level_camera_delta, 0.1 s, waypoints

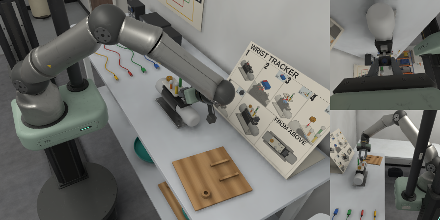R 80 628 781, -39 58 72, -88 0 -47, 33. Base. Camera 776, 0 68 74, 100 0 0

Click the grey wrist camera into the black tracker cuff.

R500505499500500500490 B499500500
